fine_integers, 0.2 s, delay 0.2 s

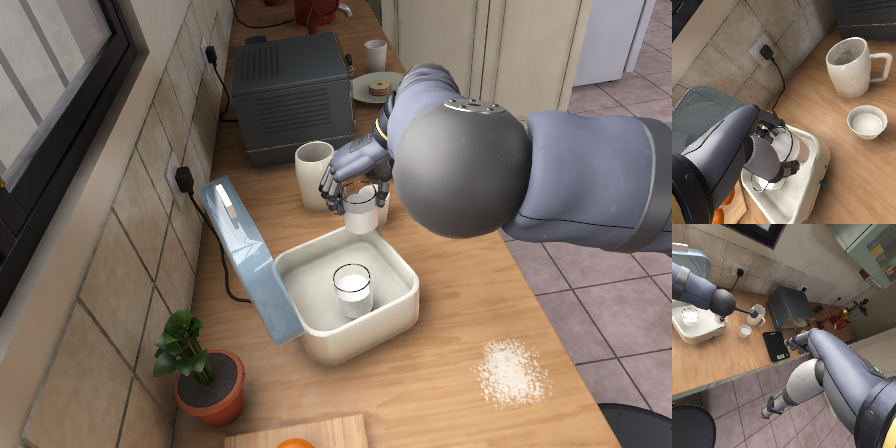R 373 -24 1391, 0 0 -100, 100 0 0, 96, tips 15 -12 123, 21 106 124, 4 106 125, -13 107 122, -28 104 102. L 611 191 1067, -1 0 -100, -90 -44 0, 48, tips 16 -17 124, 22 -78 125, 4 -81 125, -13 -75 122, -27 -75 110. Camera 230 655 1548, 52 -54 -66, -78 -61 -11
37289,-2449,139061,-22205,-22217,4,9600,1492,-1201,12307,2112,10563,12425,394,10632,12533,-1256,10666,12163,-2816,10434,10224,61114,19081,106724,26660,-16566,-73,4794,1591,-1670,12442,2166,-7815,12540,380,-8114,12546,-1261,-7465,12155,-2736,-7466,10951

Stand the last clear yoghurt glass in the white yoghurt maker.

37255,-2499,139021,-22209,-22216,3,9600,1492,-1200,12307,2112,10562,12425,393,10631,12533,-1256,10666,12164,-2816,10434,10224,62720,25242,106507,27176,-15803,16,3324,1867,-5490,11180,2028,-5492,12016,460,-6629,12221,-1236,-7088,12081,-2724,-7532,10951
